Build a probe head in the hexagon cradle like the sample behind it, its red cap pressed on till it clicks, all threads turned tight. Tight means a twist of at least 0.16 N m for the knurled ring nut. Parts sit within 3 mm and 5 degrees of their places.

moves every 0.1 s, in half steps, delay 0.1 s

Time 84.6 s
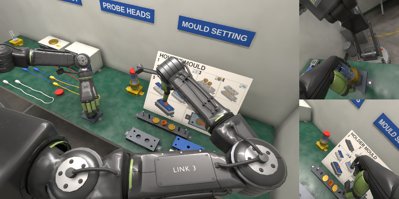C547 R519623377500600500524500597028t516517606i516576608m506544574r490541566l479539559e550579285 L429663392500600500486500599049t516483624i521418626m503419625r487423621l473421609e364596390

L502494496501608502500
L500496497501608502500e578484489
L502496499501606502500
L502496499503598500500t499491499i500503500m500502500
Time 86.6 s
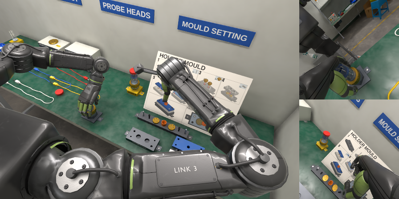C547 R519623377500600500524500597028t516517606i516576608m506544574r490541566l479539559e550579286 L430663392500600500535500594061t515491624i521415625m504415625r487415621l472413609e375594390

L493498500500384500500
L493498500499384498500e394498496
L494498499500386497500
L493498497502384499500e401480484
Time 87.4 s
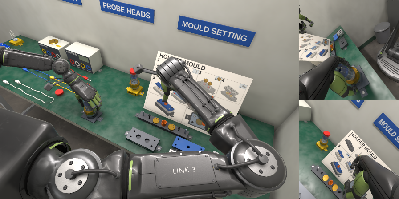C547 R518623377500600500524500597028t516517606i516576608m506544574r490541566l479539559e551579285 L429663392500600501406500534061t515491624i521415625m504415625r487415621l472413609e339587386

L498500497500448500500
L498498494500452500500e504464499
L498496494499454498500e488498496
L498498494499456498500e475538493
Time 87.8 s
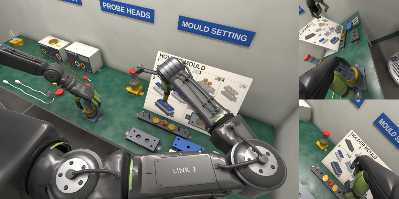C547 R519623377500600500524500597028t516517606i516576608m506544574r490541566l479539559e550579286 L429663391500600501400500501061t515491624i521415625m504415625r487415621l472413609e340578386

Re501506502 L499500496500456500500e472562491
L498500497500452500500e474576487
L502496499500434500500e484592484
L500502497500410500500t500496500i500504500m500504500r500504500l500503500e507608485
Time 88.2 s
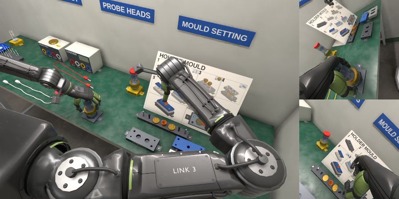C547 R518623377500600500524500597028t516517606i516576608m506544574r490541566l479539559e551580286 L429663391500600500408500462061t515491624i521415625m504415625r487415621l472413609e334595383

L502496499502412499500t500495500i500506500m500505500r500505500l500504500
L502496499502430499500t500495500i500501500m500505500r500505500l500504500
L500498497500460500500t500496500m500499500r500505500l500504500
L498500497500486500500t500496500i500498500m500498500r500505500l500504500
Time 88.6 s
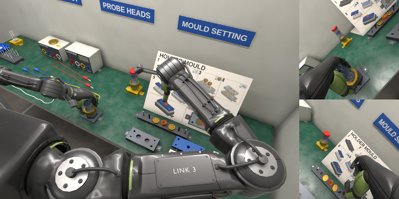C547 R519623377500600500524500597028t516517606i516576608m506544574r490541566l479539559e551580286 L429663391500600500440501420054t515487624i521418625m504419625r487420621l472417609e339606383

Lt500496500r500503500l500504500
L496498498500500500500i500503500m500502500l500501500
Lt500493499i500506500m500504499r500499500
L499498498500502500500t501488498i500509500m500506499
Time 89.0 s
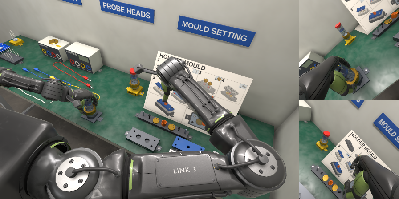C547 R518623377500600500524500597028t516517606i516576608m506544574r490541566l479539559e551580286 L429663390501600500446501416052t515484624i521417625m504417626r487424621l472421610e340608383

L499500498500518500500t501488498
L497500500500538500500t501487498i500509499m500506499r500502500l500502500
L494500499500562500500
L493500497498580501500e464450498
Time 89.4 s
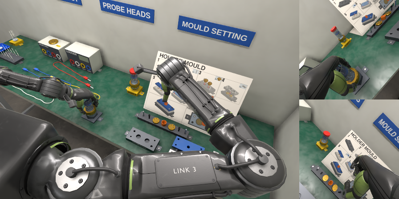C547 R519623377500600500524500597028t516517606i516576608m506544574r490541566l479539559e551580286 L429663390500600500430500429049t515482624i521418625m504419625r487424621l472422610e337606382

L494500499500580500500t500487498e482436505
L494500499499570498500
L494500499500564500500
L494502499500560500500
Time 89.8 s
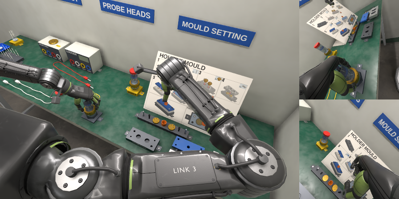C547 R519623377500600500524500597028t516517606i516576608m506544574r490541566l479539559e551580286 L429663391500600500403500477049t515482624i521418625m503418625r487425621l472423610e333594383

L494500502500558500500
L494500502498558501500
L496502501498560501500
L496502501500572500500e534528510
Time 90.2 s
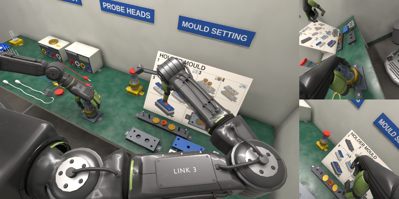C547 R519623377500600500524500597028t516517606i516576608m506544574r490541566l479539559e551580286 L429663391500600500403500526049t516482624i521418625m503418625r487425621l472423610e337592385

L496502501500586500500
L497502502498596501500
L497502502498600501500e587514520
L498502501500602500500
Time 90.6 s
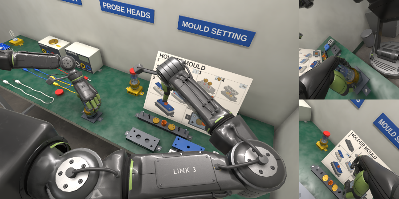C547 R519623377500600500524500597028t516517606i516576608m506544574r490541566l479539559e551580286 L429663392500600499434501575049t515481624i521417625m503418625r487425621l472423610e346596388

L498500501501604502500
L498500501501604502500e601500505
L498502501501604502500
L500500500501604502500e591492495
